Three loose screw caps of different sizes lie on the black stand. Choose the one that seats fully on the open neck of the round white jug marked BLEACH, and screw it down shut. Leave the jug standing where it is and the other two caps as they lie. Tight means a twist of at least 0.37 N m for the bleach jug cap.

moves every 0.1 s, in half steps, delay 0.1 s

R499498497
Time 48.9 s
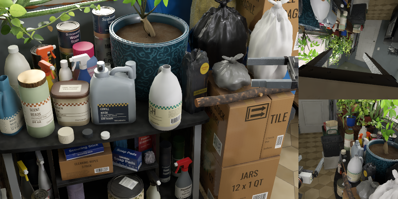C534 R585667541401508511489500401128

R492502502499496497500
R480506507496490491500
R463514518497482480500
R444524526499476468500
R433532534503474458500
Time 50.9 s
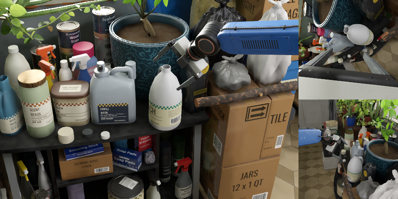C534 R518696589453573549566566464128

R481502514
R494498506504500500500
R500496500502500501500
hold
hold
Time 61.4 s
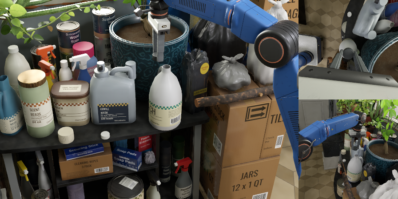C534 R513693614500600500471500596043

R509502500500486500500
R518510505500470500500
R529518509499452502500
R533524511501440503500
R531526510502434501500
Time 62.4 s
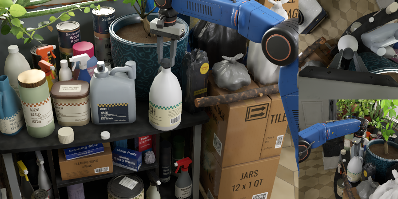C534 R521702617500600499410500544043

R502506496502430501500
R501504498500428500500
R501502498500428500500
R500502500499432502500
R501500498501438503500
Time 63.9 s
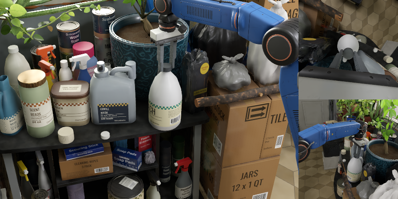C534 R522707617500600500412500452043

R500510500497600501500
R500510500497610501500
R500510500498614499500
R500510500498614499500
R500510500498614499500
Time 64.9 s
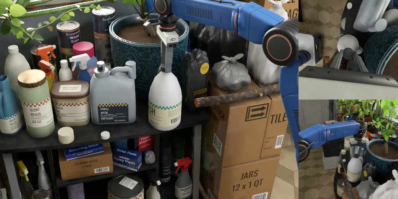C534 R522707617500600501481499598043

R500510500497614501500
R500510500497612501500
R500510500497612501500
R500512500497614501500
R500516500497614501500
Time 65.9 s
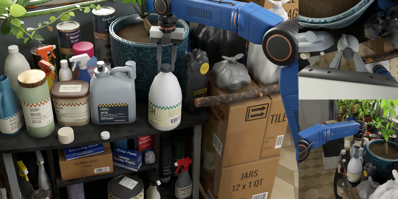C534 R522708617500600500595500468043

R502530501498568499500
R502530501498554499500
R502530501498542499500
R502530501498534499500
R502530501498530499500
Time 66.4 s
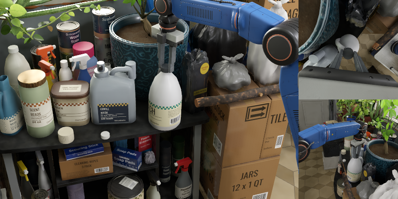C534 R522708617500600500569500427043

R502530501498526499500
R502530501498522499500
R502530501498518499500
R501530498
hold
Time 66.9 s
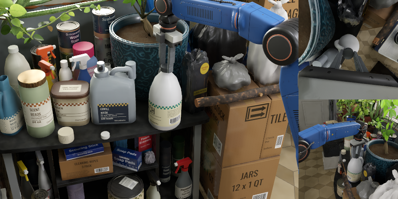C534 R522708617499600500557501418043

hold
R501514498498504499500
R501500498498500499528
R501498498
hold
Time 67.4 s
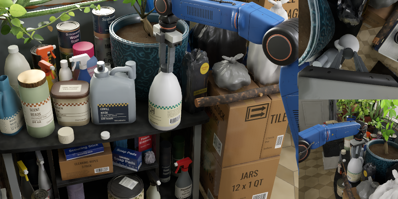C534 R522708618500600500557500418043

hold
hold
hold
R501492498
R501480498
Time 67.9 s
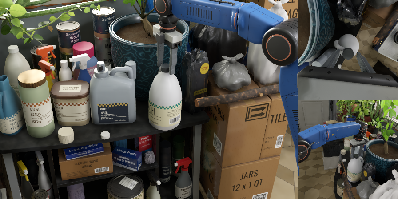C534 R522708617500600500557500418071

R502462496502500501521
R506436489509500509500
R512418479518500517540
R520422468528500527540
R522442460535500535540
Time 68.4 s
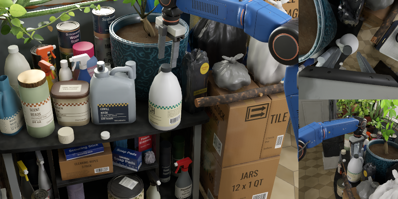C534 R523697615494600506556508418078

R524450456540500540519
R526450453541502541500
R529452452540502540500
R530452450537500536500
R524460456530500528500
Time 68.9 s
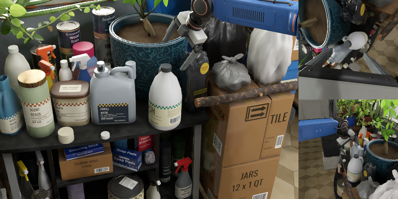C534 R529684604462584538545553428128

R518468467518500517500
R512482479509500509500
R506490489
hold
hold
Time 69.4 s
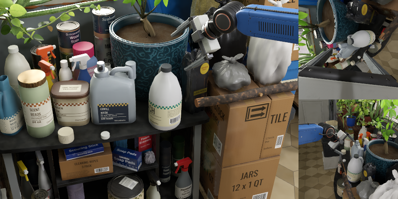C534 R533678597450571550536570438128

hold
hold
hold
R498496499
R496496498
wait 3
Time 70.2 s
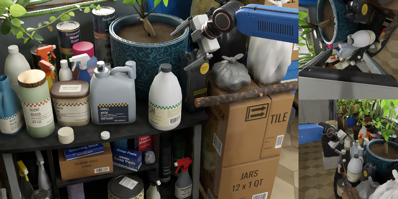C534 R533678597450571550536569438128

hold
hold
hold
hold
hold
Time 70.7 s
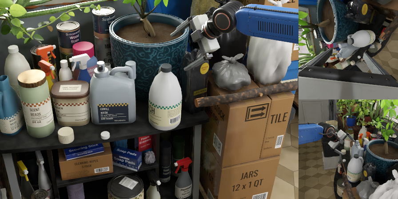C534 R533678597450571550536569438128

hold
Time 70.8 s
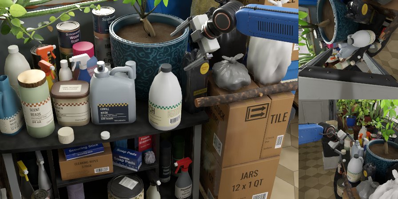C534 R533678597450571550536569438128

hold
hold
hold
hold
hold
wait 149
done
